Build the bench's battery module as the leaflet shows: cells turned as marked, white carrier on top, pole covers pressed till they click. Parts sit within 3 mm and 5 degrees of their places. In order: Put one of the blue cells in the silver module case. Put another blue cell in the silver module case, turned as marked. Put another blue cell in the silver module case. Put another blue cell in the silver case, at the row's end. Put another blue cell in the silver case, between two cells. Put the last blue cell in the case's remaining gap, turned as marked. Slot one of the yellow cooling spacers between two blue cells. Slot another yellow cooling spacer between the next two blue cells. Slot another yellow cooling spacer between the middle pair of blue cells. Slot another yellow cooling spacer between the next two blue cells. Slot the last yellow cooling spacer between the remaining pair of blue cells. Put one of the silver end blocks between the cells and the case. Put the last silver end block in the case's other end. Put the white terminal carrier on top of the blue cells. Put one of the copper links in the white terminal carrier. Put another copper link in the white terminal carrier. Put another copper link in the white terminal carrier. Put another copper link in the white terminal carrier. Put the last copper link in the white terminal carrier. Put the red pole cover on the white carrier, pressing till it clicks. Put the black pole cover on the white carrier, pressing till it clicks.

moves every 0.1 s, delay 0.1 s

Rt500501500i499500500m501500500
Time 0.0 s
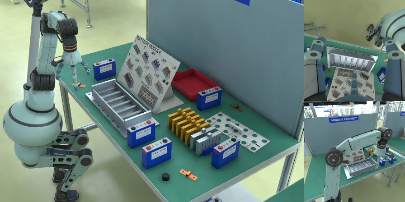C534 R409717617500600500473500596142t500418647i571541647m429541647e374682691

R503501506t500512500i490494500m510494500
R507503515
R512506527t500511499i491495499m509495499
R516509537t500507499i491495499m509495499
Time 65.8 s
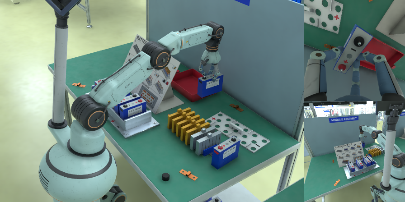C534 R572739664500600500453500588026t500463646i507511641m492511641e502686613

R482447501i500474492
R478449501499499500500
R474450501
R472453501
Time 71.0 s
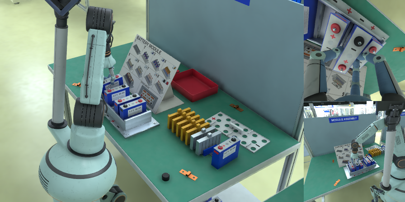C534 R443753675504600505446498584027t500463646i507511642m492511642e446641600

R505514503497500504500
R504509502498500503500
R502503500
R500499500
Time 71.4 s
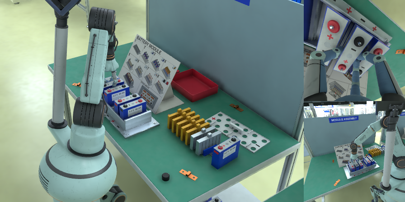C534 R445759676499600501446499584027t500463646i507511642m492511642e448644605

hold
R500497500
hold
R500500499t500531487i499481494m502482494
Rt500511497i499496498m501495498
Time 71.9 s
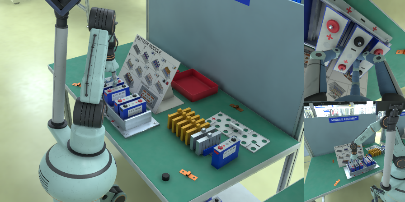C534 R445759676499600501446499584027t500463646i507511642m492511642e448644606

Rt500499500i501501500m499501500
Rt500498500i502501500m498501500
Rm499500500
R500498500t500498499i503500500m497501500
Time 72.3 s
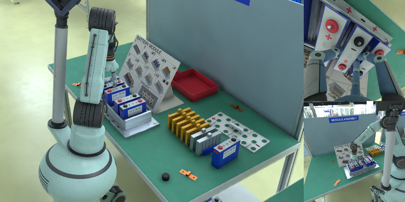C534 R445759676499600501446499584030t500461647i507512642m491512642e448644606

R500497500t500492500i517506503m483507503
R500496499t500490500i526510503m475510503
R501495499i528511503m473510503
R501489499t500487500i529511501m472511501
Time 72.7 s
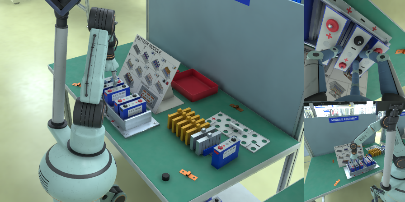C534 R445758676499600501446499584047t500456646i520515644m480515644e448644605

R503482498t500488500i524509500m477510500
R511477490t500489500i517507499m487506500
R521475482t500501500i497499501m504499501
R531478474t500509501i489496502m510496502
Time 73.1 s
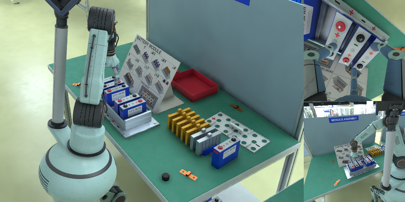C534 R447751674499600501446499584096t500444646i549526645m452526645e448641600

R537483469500499500500t500513500m510495501
R540487466t500510500i493497500
R541490465499499499500t500506500i496498500m503499500
R542493465i498499500
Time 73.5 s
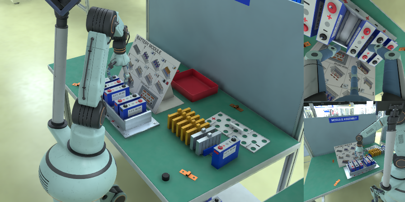C534 R462743660499600502445498584074t500455646i539522647m461522646e450637585

R542495464499499499500m501500500
R541497465
R542497465499499499500
R541498465
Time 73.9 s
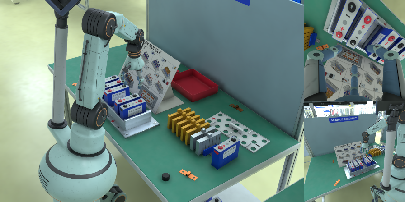C534 R480740644499600502444498583070t500457647i537521647m462522646e449634575

R542500464
R542501465499499499500
R543501464
R542501465
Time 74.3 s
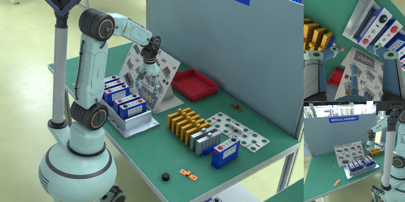C534 R496740630499600501443498582070t500457647i537521647m462522646e448634572

R542502464499499498500
R543503463
R542503464498499499500
R542504465
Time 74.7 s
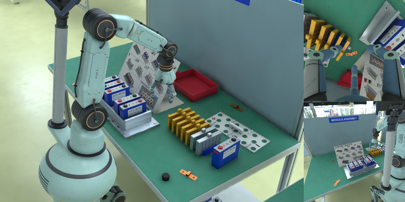C534 R516740612499600502442498581070t500457647i537521647m462522646e451635574

R543505465499499499500
R543505464
R542505465
R542506464499499499500
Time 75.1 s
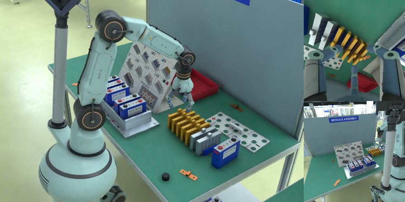C534 R532741599499600501441499581070t500457647i537521647m462522646e461637576

R542507464
R543508464499499499500
R542508465
R542510464
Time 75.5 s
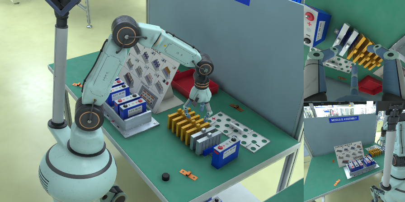C534 R552744581499600501440499580070t500457647i537521647m462522646e475643575

R542511465499499499500
R539512467
R535513470
R527514478
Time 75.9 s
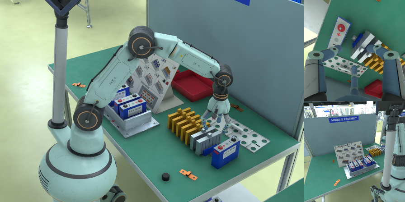C534 R569748565499600500439499579070t500457647i537521647m462522646e490652570

R518513486499499498500
R509508493
hold
R500500500500500500500
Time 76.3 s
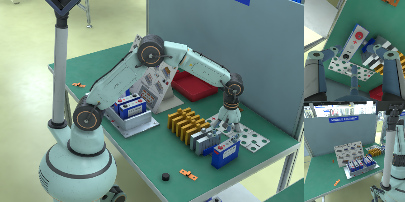C534 R577753558500600500438501579070t500457647i537521647m462522646e497657567

hold
hold
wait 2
R500500501
hold
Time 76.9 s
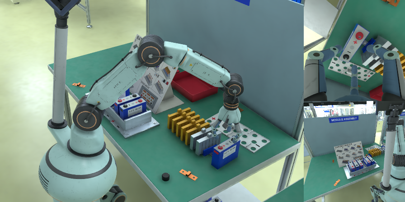C534 R577753558500600500438501579070t500457647i537521647m462522646e497658567

R500500501
hold
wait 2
R498506498500501500500
R497513497
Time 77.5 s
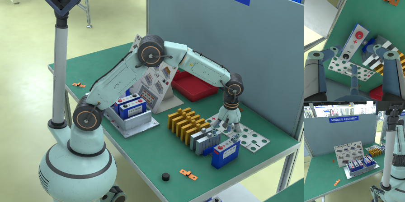C534 R577753558500600500438501579070t500457647i537521647m462522646e497658567

R498519498
R499522499i499500500
R500519500t500506499i492496499m507496499
R500514500t500502500i498499500m503498500
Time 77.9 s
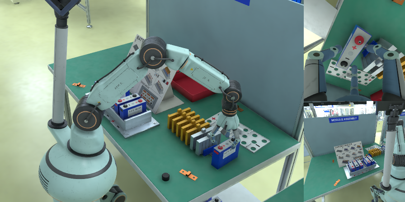C534 R577760558500600500439500579070t500457647i537521647m462522646e499659567

R500507500t500508499i490494498m510494499
Rt500499500i502501500m499501500
hold
Rt500499501i497498501m504498501
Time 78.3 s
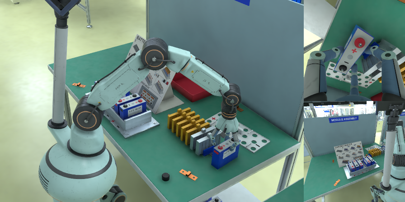C534 R577764558500600500439500579058t500462646i531518646m469518646e501661567

Rt500499501i490494501m509494501
Ri490494500
Rt500502500i499499500m501499500
Rt500512497i491495496m509495496
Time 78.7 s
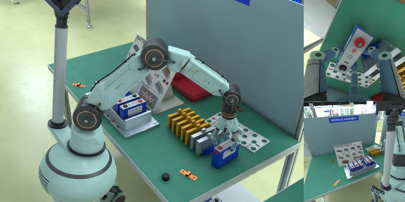C534 R577764558500600500439500579050t500460647i525515647m474515647e501661567

Rt500524493i478487488m522487488
Rt500533486i466480477m534480477
Rt500534484i470479478m530479478
Rt500538482i479478483m521478483
